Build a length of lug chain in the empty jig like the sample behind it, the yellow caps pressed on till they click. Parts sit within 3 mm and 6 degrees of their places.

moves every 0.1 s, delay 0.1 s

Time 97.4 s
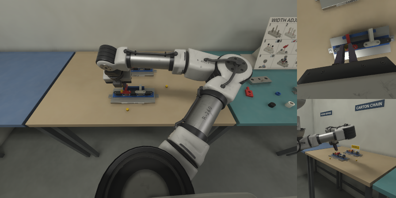C551 R468607355499592539600501502013e557554313

R513510495
R504511499
R500507500
hold
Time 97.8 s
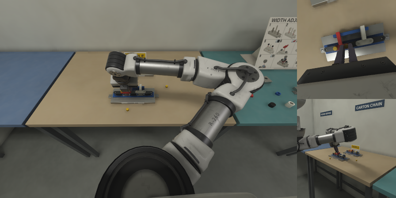C551 R471610353499592539600501501013e560556310

R500500500
hold
R500501501
R500502501
R500503500
R500504500
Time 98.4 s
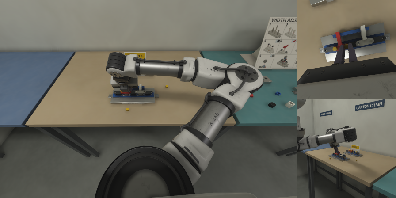C551 R471611354499592539600501501013e560557310

R500505500
R500505500
R500504500
hold
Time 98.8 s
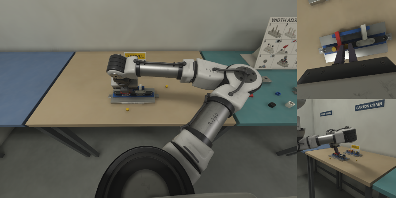C551 R471613354499592539600501501013e560558311

hold
R500500500
hold
hold
hold
R500500500500500500511
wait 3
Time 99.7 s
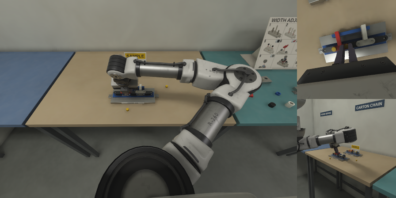C551 R471613353499592539600501501013e560558311

hold
hold
R500499500
R500491499
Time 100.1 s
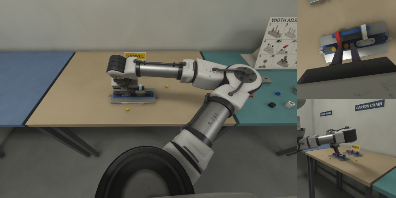C551 R471613353499592539600501501024e560557311

R499483496499500500500
R498480487497499500500
R497482475496498500500
R496489463496498500500e502491495
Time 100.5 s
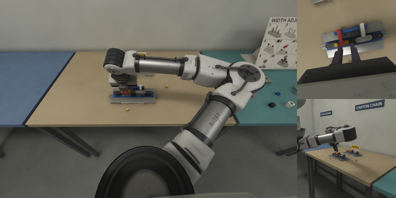C551 R471605348498593536600501503024e560554309

R496499457495498500500e502495496
R497512462495498500500e501503499
R498522473495498500500e501508501
R499523486
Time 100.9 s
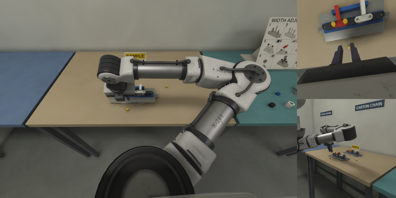C551 R470609332498595530600501506024e561554309

R500518495
R500509499
hold
hold
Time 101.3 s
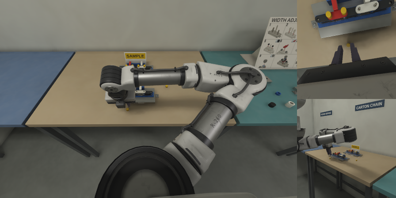C551 R470613331497596529600501506024e561556309

R502508499
R504515498499501500500
R503518498
R501517499
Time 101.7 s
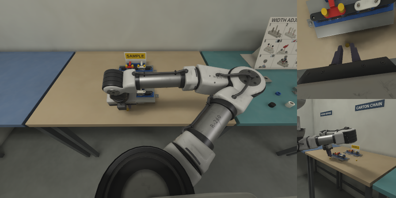C551 R471618330498596528600501505024e562559309

R500514500
R500510500
R500506500
R500502500
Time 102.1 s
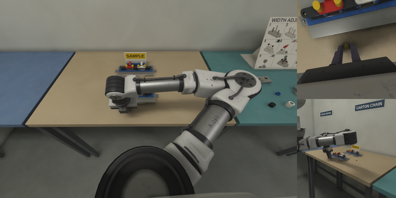C551 R470623330497596528600501505024e562562309

hold
hold
R500500500500500500477
hold
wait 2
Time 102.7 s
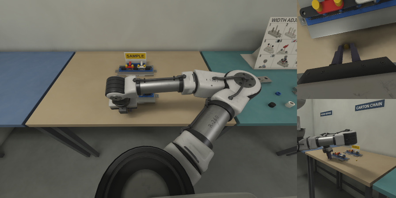C551 R470623330497596528600501505013e562562309

hold
hold
R500495500
R500486500
R501476502
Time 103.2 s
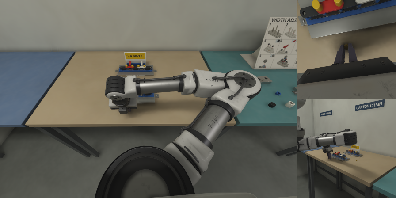C551 R470622330497596528600501505013e562561309

R503467506500501500500e501482494
R507467516
R512474528500501500500
R517485536500502500500
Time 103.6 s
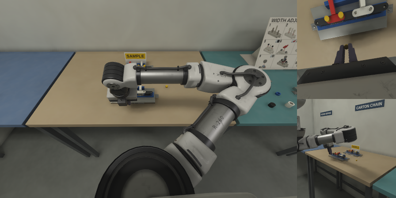C551 R473609335498596528600501504013e564556306

R519495540500502500500
R517502537e505505496
R513505528
R508508517501501500500
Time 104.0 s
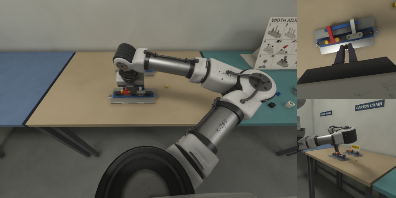C551 R480607351498596527600501502013e566558304

R503511507
R500509501
R499505499
hold
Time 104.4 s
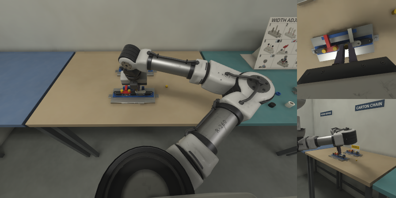C551 R481611354498596528600501502013e566560305

R500500500
hold
R500501500
R500502500
R500504500
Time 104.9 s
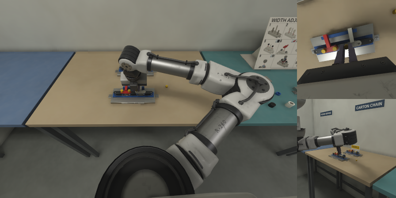C551 R481611354498596528600501502013e566560305

R500504500
R500505500
R500505499
R500504500
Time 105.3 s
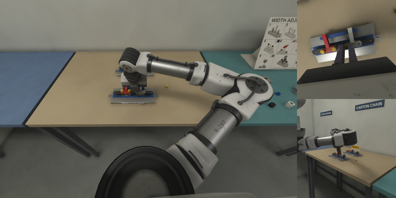C551 R481613354498596528600501502013e566561305

hold
hold
R500501500500500500511
hold
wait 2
